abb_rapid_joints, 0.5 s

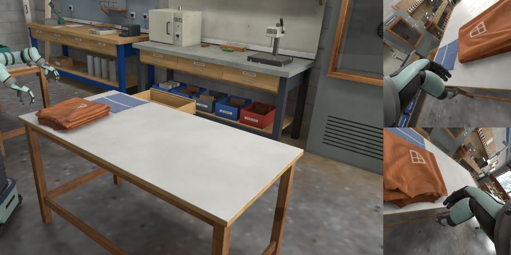R joints 71 70 -38 121 89 -105 95, 546 -217 962, 7 0 -100, 100 0 7, 30, tips 13 18 105, 18 61 105, 3 60 105. L joints 72 71 -40 121 89 -103 94, 547 213 963, 7 0 -100, -100 1 -7, 30, tips 13 -18 104, 18 -61 106, 4 -60 105. Torso joints 162. Base. Camera 1282 -1942 1575, 8 91 -40, 100 -7 3
T_ROB_R: MoveAbsJ [70.7,69.6,-38.5,121.2,89.3,-105.0,94.6], vmax, fine, tool0;
T_ROB_R: g_MoveTo 30.0;
T_ROB_R: Set_thumb [13.0,17.9,104.8];
T_ROB_R: Set_index [17.6,60.5,105.2];
T_ROB_R: Set_middle [3.5,60.5,105.1];
T_ROB_L: MoveAbsJ [72.0,70.6,-40.4,121.2,88.8,-102.7,94.3], vmax, fine, tool0;
T_ROB_L: g_MoveTo 30.1;
T_ROB_L: Set_thumb [12.6,-18.0,104.3];
T_ROB_L: Set_index [17.8,-60.9,105.7];
T_ROB_L: Set_middle [3.8,-60.5,105.4];
Set_torso [162.2];
Set_base [0.0,0.0,0.0];

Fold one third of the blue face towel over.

T_ROB_R: MoveAbsJ [70.7,69.5,-38.5,121.0,89.3,-105.0,94.5], vmax, fine, tool0;
T_ROB_R: g_MoveTo 29.5;
T_ROB_R: Set_thumb [12.8,17.5,104.8];
T_ROB_R: Set_index [17.7,60.2,105.2];
T_ROB_R: Set_middle [3.4,60.4,105.2];
T_ROB_L: MoveAbsJ [71.9,70.5,-40.4,121.0,88.7,-102.6,94.1], vmax, fine, tool0;
T_ROB_L: g_MoveTo 29.9;
T_ROB_L: Set_thumb [12.2,-18.1,104.5];
T_ROB_L: Set_index [18.4,-61.1,105.2];
T_ROB_L: Set_middle [3.8,-60.4,105.4];
Set_base [35.3,90.1,-5.0];
